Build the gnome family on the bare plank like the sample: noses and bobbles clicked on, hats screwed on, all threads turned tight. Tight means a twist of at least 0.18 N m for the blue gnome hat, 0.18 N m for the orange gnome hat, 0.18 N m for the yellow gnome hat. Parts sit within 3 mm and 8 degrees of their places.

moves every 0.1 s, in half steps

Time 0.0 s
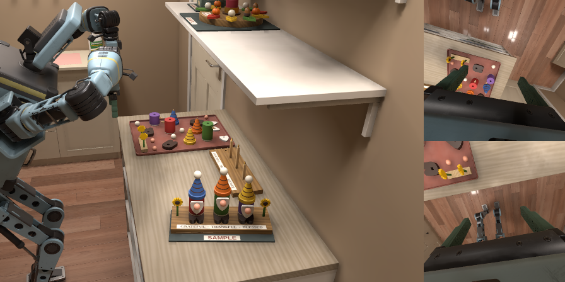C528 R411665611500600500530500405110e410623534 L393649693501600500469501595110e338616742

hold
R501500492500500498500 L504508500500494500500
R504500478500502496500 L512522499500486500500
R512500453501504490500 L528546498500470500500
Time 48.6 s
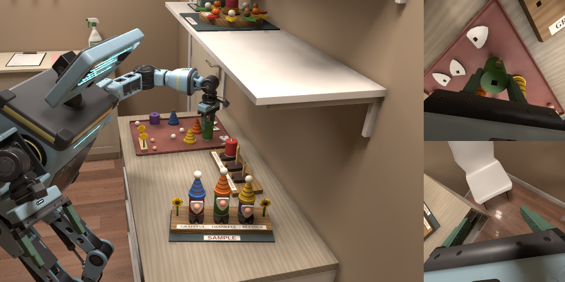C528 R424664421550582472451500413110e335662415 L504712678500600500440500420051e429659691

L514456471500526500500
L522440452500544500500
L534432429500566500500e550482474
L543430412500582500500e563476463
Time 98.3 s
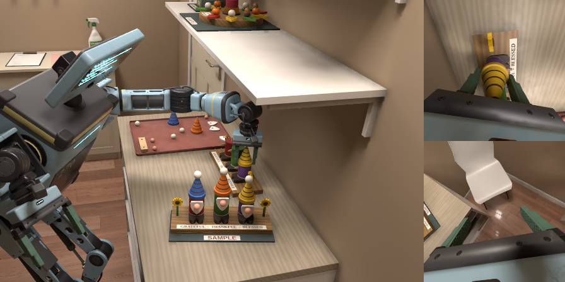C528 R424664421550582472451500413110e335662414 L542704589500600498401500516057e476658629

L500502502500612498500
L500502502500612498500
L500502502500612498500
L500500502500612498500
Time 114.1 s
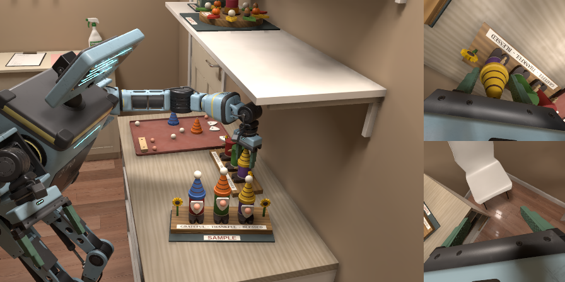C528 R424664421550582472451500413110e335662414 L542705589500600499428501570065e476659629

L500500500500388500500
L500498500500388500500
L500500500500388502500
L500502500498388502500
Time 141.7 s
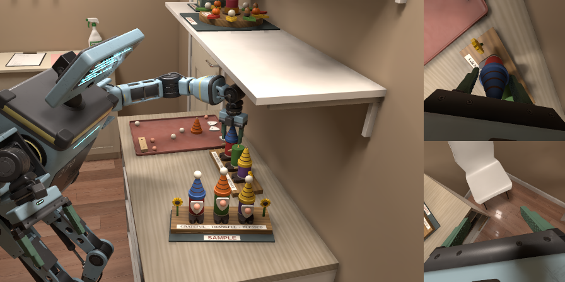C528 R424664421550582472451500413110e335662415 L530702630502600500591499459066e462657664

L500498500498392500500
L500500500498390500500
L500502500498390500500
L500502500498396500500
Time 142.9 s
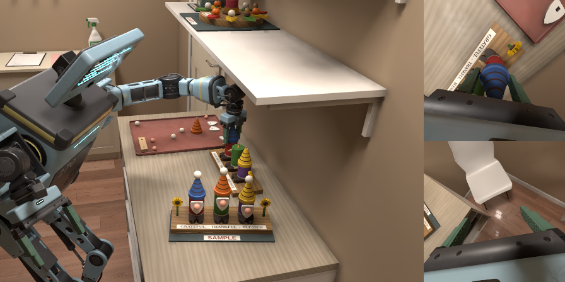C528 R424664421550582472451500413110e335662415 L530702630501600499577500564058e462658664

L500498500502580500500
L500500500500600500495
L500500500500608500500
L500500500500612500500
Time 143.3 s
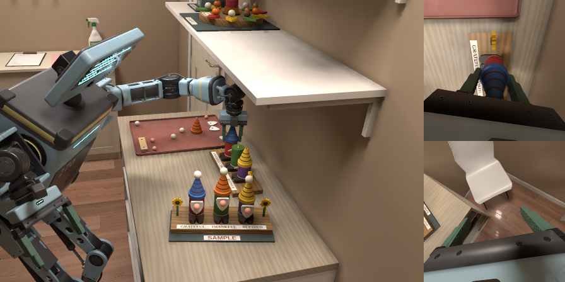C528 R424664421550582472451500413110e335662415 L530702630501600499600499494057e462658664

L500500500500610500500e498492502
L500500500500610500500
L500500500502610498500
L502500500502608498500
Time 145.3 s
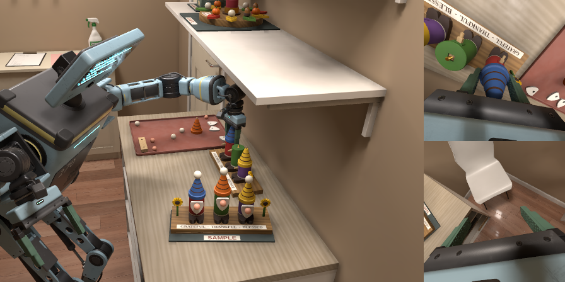C528 R424664421550582472451500413110e335662415 L530702630501600500455501589057e462657664

L498500498500610500500
L498500498500606500500
L498500498500590500500
L498500498500566500500e498494502
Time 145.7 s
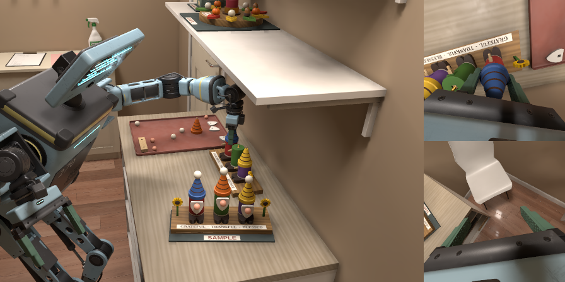C528 R424664421550582472451500413110e335662415 L530702630501600499525500597057e462658664

L498500498500536500500
hold
hold
hold
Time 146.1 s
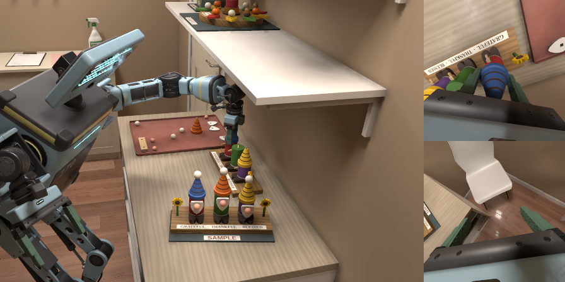C528 R424664421550582472451500413110e335662414 L530702630501600499535500594057e462657664

L500500500500472500510
L500500500500442500509
L498500500500416500500
L500500500500398500500
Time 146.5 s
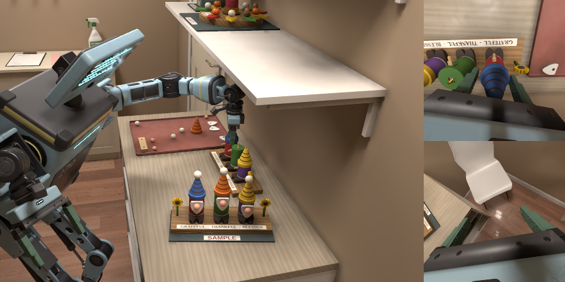C528 R424664421550582472451500413110e335662414 L530702630501600500487501599066e461657664

L500500500500390500500
L500500500500388500500
L500500500498388500500e500498500
L500500500498388500500
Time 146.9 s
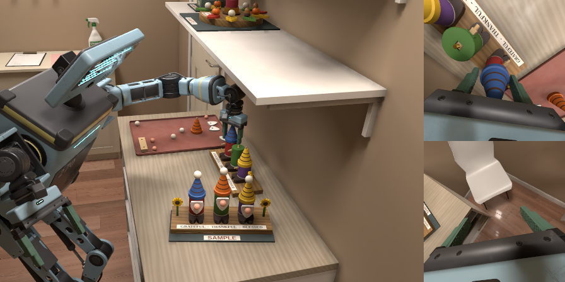C528 R424664421550582472451500413110e335662415 L530702630501600499417501556066e462657664

L500500500500388500500
L500502500500386500500
L500500500500388500500e496498502
L500500502500388500500
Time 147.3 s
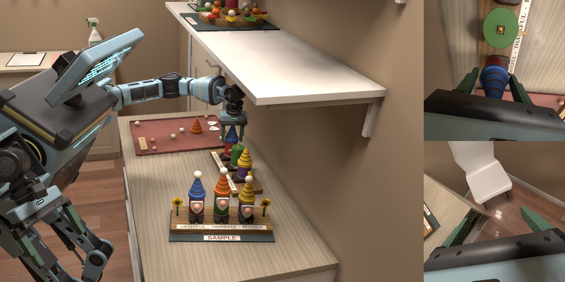C528 R424664421550582472451500413110e335662415 L530702630501600500404501474066e462657664

L500500500498388500500
L500502500498390500500
L500500500500388500500
L500498500500388500500e498494502
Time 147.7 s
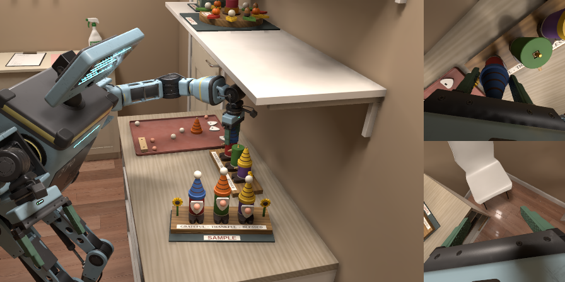C528 R424664421550582472451500413110e335662415 L530702630501600499456500410066e462658664

L500498500500388500500
L500498500500388500500
L500500498500388500500
L500502500500388500500
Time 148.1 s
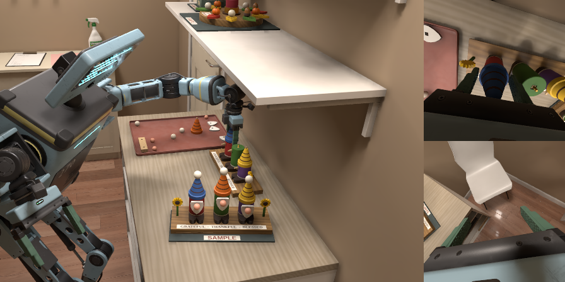C528 R424664421550582472451500413110e335662414 L530702630501600500539499408066e462657664

L500500500500388500500
L500500500498388500500
L500500500498390500500e500496500
L500500502500388500500
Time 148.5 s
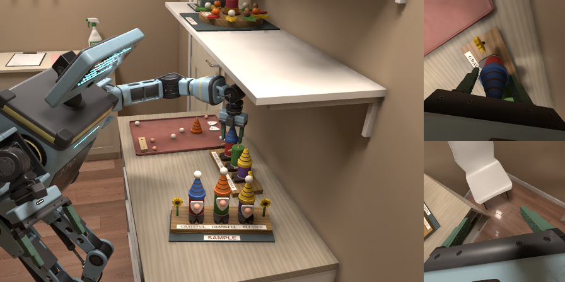C528 R424664421550582472451500413110e335662415 L530702630501600499595499469066e462658664

L500500500500388500500
L500502500500388500500
L500500500500390500500
L500500500498406500500
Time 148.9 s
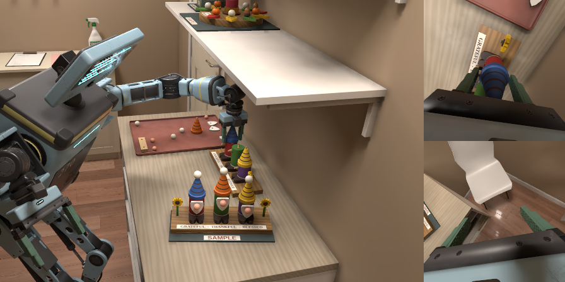C528 R424664421550582472451500413110e335662415 L530702630501600500587499549066e462658664

L500500500498426500500
L500500500500454500500
hold
L500500500500498500500
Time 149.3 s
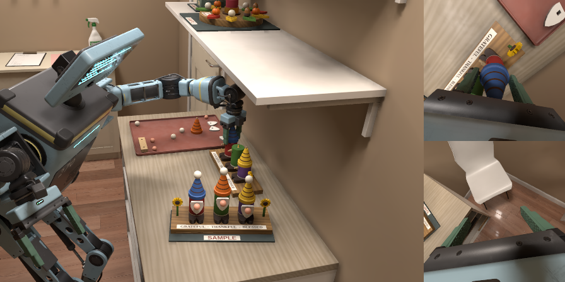C528 R424664421550582472451500413110e335662415 L530702630501600500570499571066e462659664

hold
L500500500500502500488
L500500500500522500500e498492502
L500500500500550500500
L500500500500578500500
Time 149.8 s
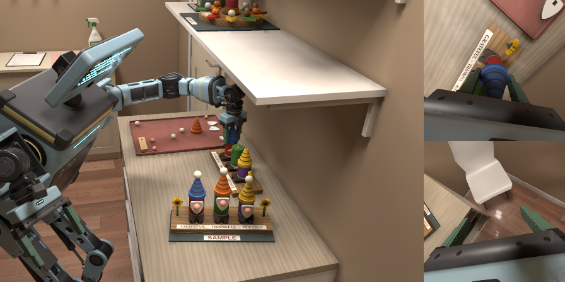C528 R424664421550582472451500413110e335662415 L530702630501600499582499557058e461658664

L500500500500598500500
L500500500502610500495
L500500500502612500500
L500500500502610500500
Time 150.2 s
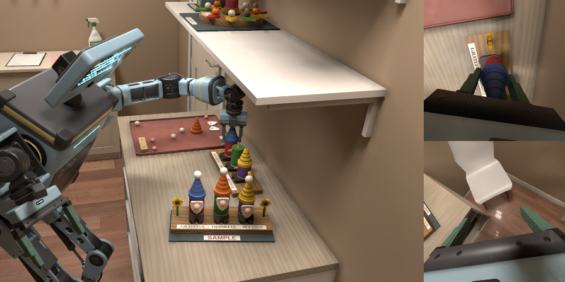C528 R424664421550582472451500413110e335662415 L530702630501600499598499482058e462658664

L500500500500612500500
L500500500500612500500e500496500
L500500500500614500500
L502500500502612500500
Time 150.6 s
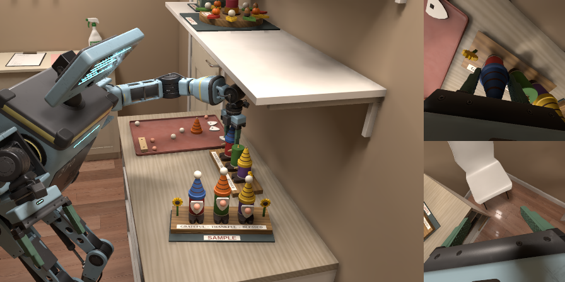C528 R424664421550582472451500413110e335662415 L530702630501600499550499414058e461658664

L502500500502612500500
L502500500502610500500
L500500500502612500500e500494500
L500500500502612500500
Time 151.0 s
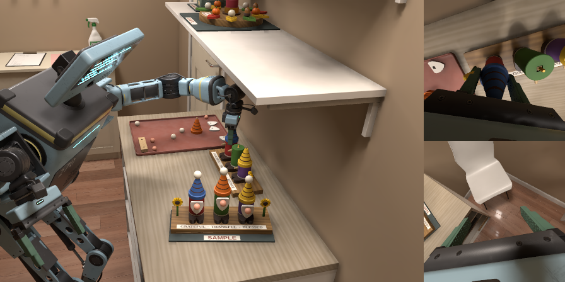C528 R424664421550582472451500413110e335662415 L530702630501600499469499405058e461658664

L502500498502612498500
L502500498502612498500
L502500498502612498500
L500500498502612498500
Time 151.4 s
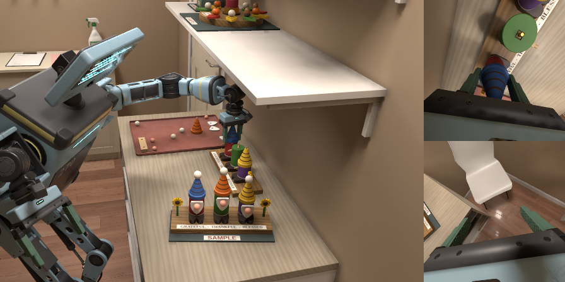C528 R424664421550582472451500413110e335662415 L530702630501600499408500461058e462658664

L500500498502612498500
L500500498500612500500e500496500
L500500498500612500500
L500500498500612500500
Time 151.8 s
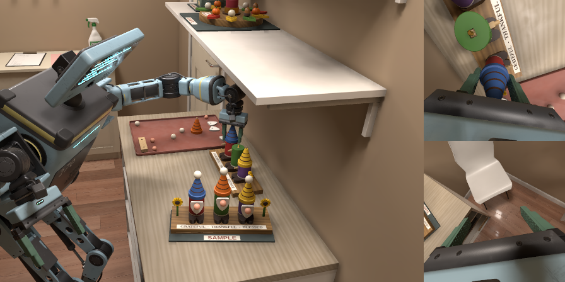C528 R424664421550582472451500413110e335662415 L530703630501600500410501543058e462657664

L500500498500614500500
L500500498500614500500
L500500498500614500500e500494500
L500500498500612498500
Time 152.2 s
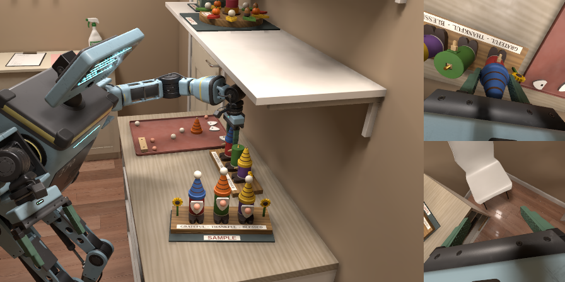C528 R424664421550582472451500413110e335662415 L530703630501600499474501597058e462657664

L498500498500600498500
L498500498500580500500
L498500500500550500500
L500500500500520500500
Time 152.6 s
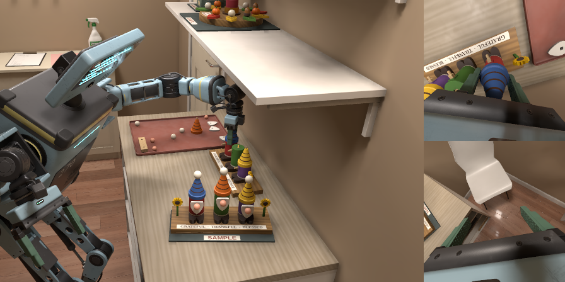C528 R424664421550582472451500413110e335662415 L530703630501600499533500594058e461657664

hold
hold
L498500500500472500510
L498500500500442500508
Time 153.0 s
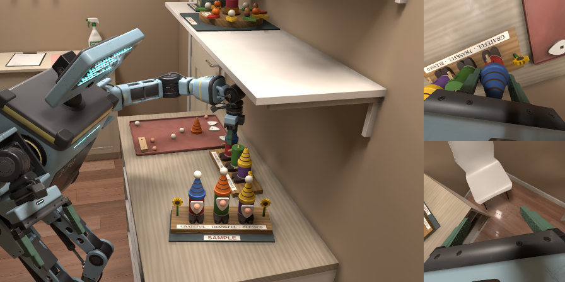C528 R424664421550582472451500413110e335662415 L530703630501600499527500596061e461657664

L500500500500418500500
L500500500500398500500
L500500500500388500500e500494500
L500500500500388500500
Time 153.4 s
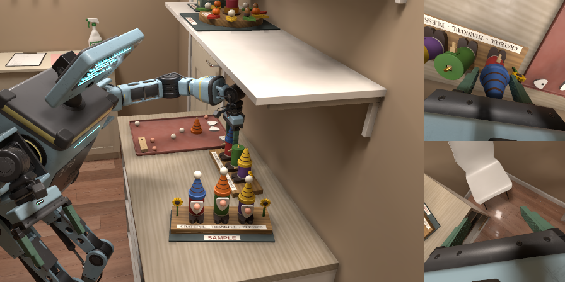C528 R424664421550582472451500413110e335662415 L530703630501600500456501590066e461657664

L500500500498388500500
L500500500498388500500
L500500500498388500500
L500500500500388500500
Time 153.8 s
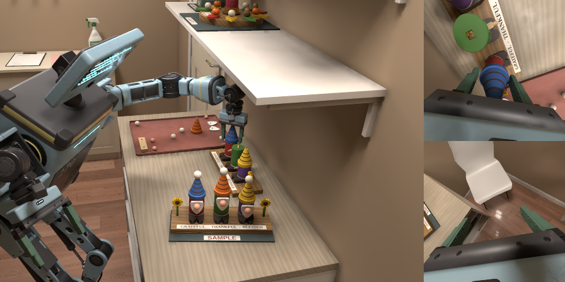C528 R424664421550582472451500413110e335662415 L530703630501600499404501526066e461657664

L500500500500388500500
L500500500500388500500e500496500
L500500500498388500500
L500500500498388500500
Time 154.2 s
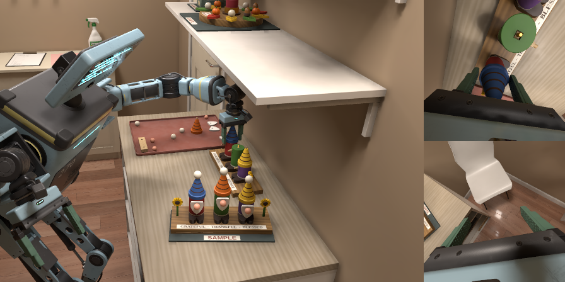C528 R424664421550582472451500413110e335662415 L530703630501600499417501444066e461657664

L500500500500388500500
L500500500500388500500
L500500500500390500500
L500500500500390500500e500494500
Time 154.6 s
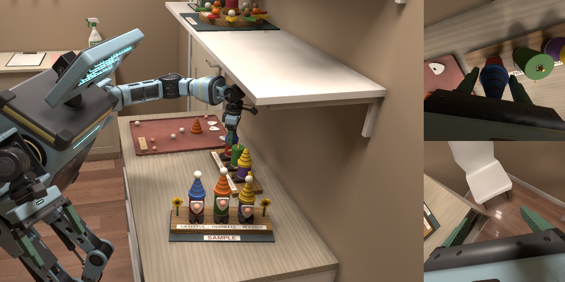C528 R424664421550582472451500413110e335662415 L530703630501600500487500401066e462658664

L500500500500388500500
L500500500498388500500
L500502500498388500500
L500500500500388500500
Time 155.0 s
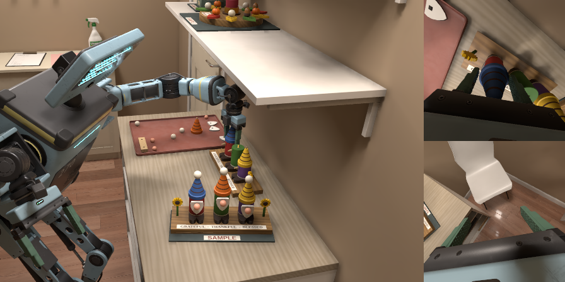C528 R424664421550582472451500413110e335662415 L530703630501600499566499425066e461658664

L500500500500388500500
L500500500500388500500
L500500500500388500500e500494500
L500500500498388500500
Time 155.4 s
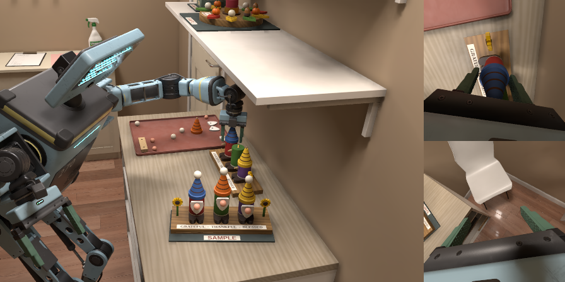C528 R424664421550582472451500413110e335662415 L530703630501600500600499500066e462658664

L500498500498388500500
L500500500500404500500
L500500500500424500500
L500500500500456500500
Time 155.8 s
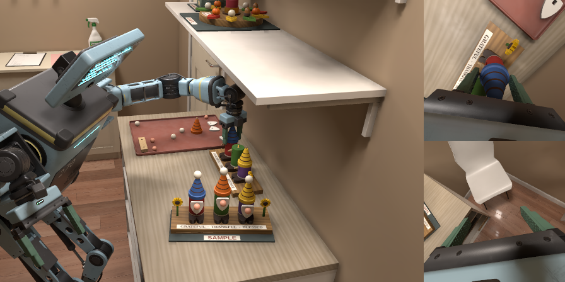C528 R424664421550582472451500413110e335662415 L530703630502600500575499566066e462658664

L500500500500484500500
hold
hold
L500500500500528500489
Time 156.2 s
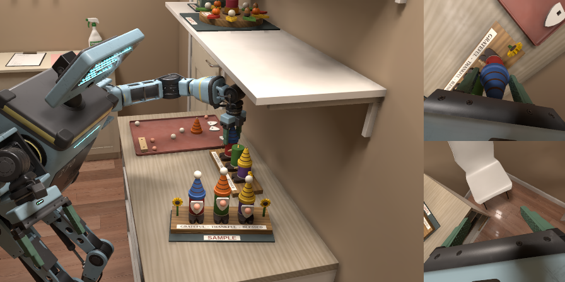C528 R424664421550582472451500413110e335662415 L530703630502600500570499571066e462658664

L500500500500558500500
L500500500500584500500
L500500500500602500496
L500500500500610500500e500496500
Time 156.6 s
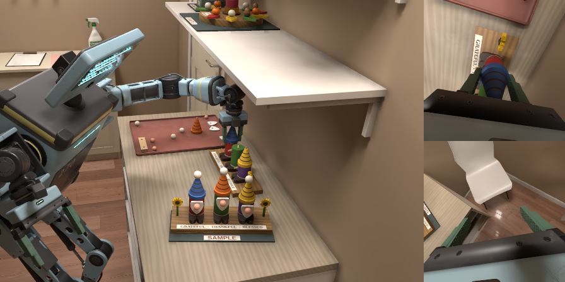C528 R424664421550582472451500413110e335662415 L530703630502600499598499520057e461658664

L500500500502612500500
L500500500502612500500
L500500500502612500500
L500500500502612500500
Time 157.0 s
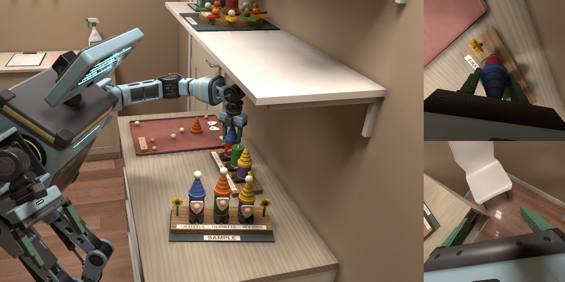C528 R424664421550582472451500413110e335662415 L530703630501600499579498439057e461658664

L500500500502612500500e500492500
L502500500502612500500
L502500500502612500500
L502500500502612500500
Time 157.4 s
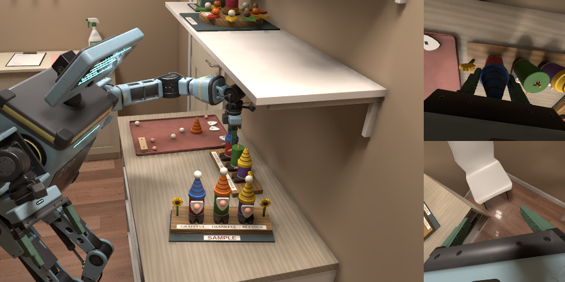C528 R424664421550582472451500413110e335662415 L530703630501600499507499400057e461657664

L500500500502614500500
L500500500502612500500
L502500498502612500500
L502500498502612498500
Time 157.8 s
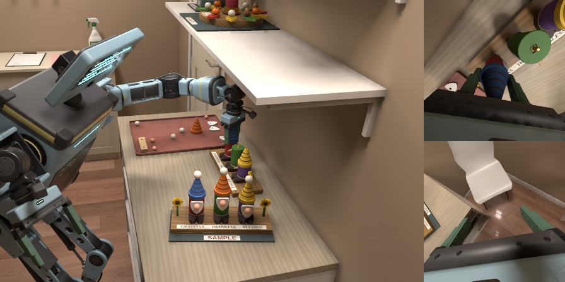C528 R424664421550582472451500413110e335662415 L530703630501600499429500430057e462658664

L500502498500612498500e500492502
L500500498500614498500
L500500498500614500500
L500500498500612500500
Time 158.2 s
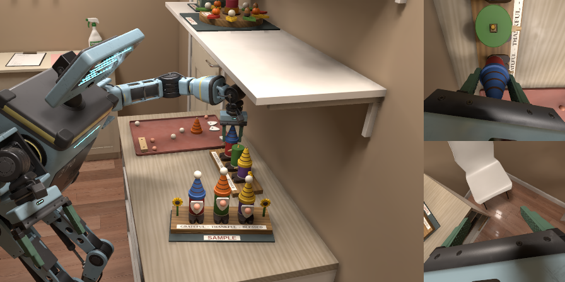C528 R424664421550582472451500413110e335662415 L530703630501600499400501507057e461657664

L500500498500612500500
L500500498500612500500
L500500498500612498500
L500500498502612498500
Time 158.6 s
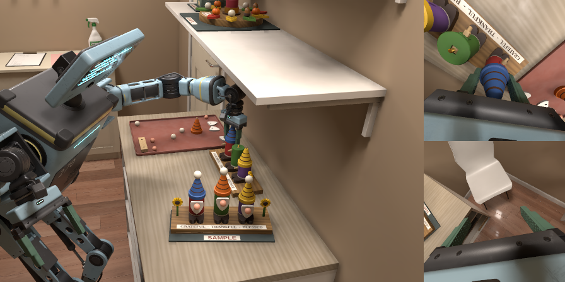C528 R424664421550582472451500413110e335662415 L530703630501600499440501580057e462657664

L498500498500614500500
L498502498500612500500e498494502
L498500498500596500500
L498500500502576500500
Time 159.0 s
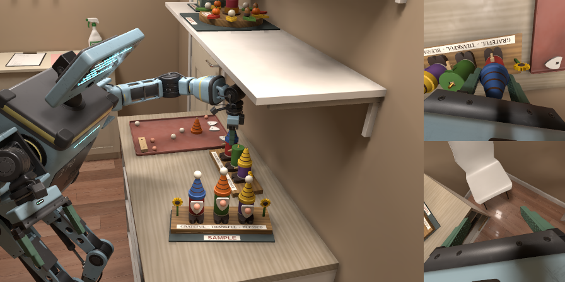C528 R424664421550582472451500413110e335662415 L530703630502600499516501599057e461657664

L498500500502546500500
hold
hold
L498500500500474500510
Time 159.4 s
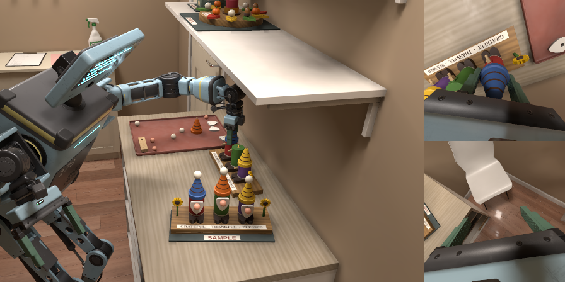C528 R424664421550582472451500413110e335662415 L530703630501600499536500593057e461657664

L498500500500442500509
L500500500500414500500
L500500500500396500500
L500502500500388502500
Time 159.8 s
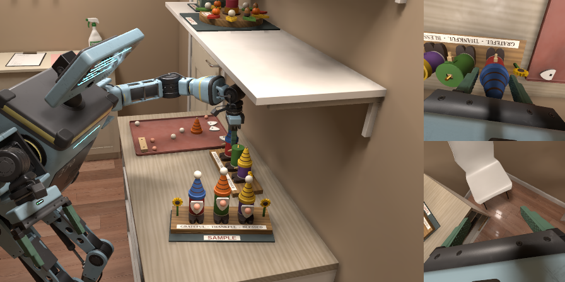C528 R424664421550582472451500413110e335662415 L530703630502600499476501597066e461657665

L500502500500386502500e498496500
L500500500500386500500
L500498500500386498500
L500500500498384500500
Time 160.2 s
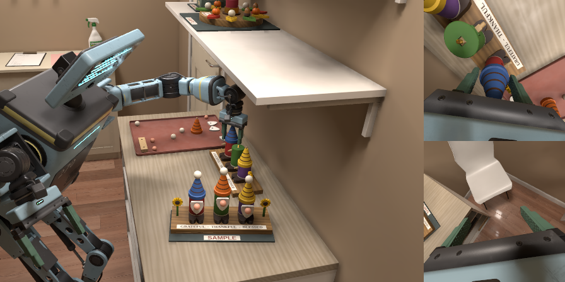C528 R424664421550582472451500413110e335662414 L530703630501600500411501545066e461657664

L500500500498384500500
L500500500500384500500
L500500500500386500500
L500500500500386500500e500494500
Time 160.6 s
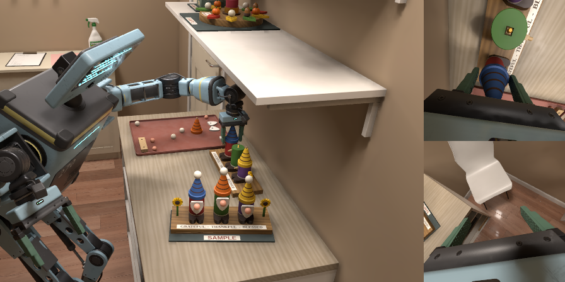C528 R424664421550582472451500413110e335662414 L530703630501600500408501460066e462658664

L500500500500386500500
L500500500498384500500
L500500500498384500500
L500500500500386500500
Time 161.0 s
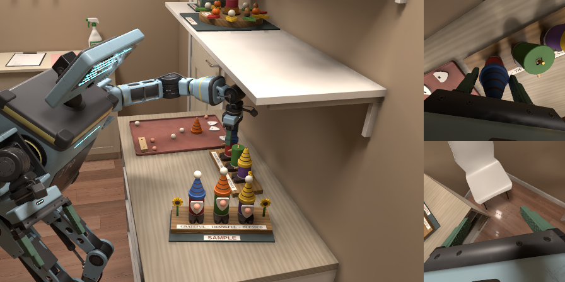C528 R424664421550582472451500413110e335662414 L530703630501600499472499404066e461658664

L500500500500388500500
L500500500500406500500
L500500500500432500500
L500500500500462500500
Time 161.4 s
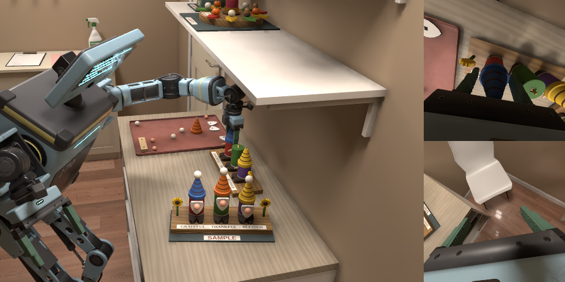C528 R424664421550582472451500413110e335662414 L530703630501600499540499409066e462658664

hold
hold
hold
L500500500500526500489e500492500
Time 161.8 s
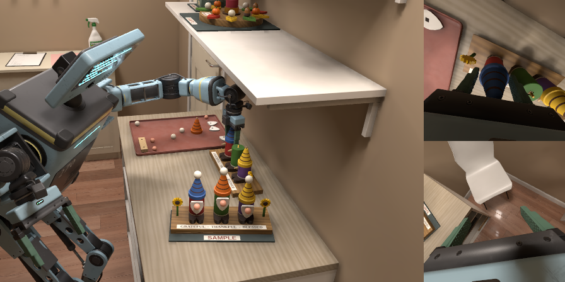C528 R424664421550582472451500413110e335662414 L530703630501600499545499411066e462658664

L500500500500556500500
L500500500500582500500
L500502500500600500495
L500502500500606500500
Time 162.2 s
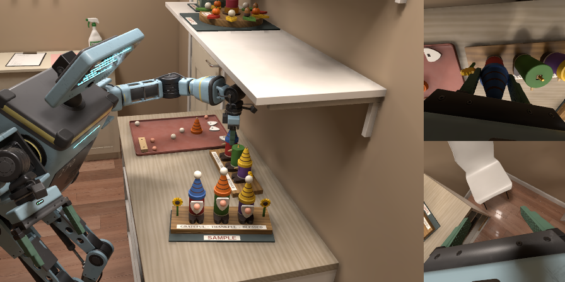C528 R424664421550582472451500413110e335662415 L530703630501600499489499401057e461658664

L500502500502610500500
L500502500502612500500
L500502500502610500500
L500502500502610500500e496496502
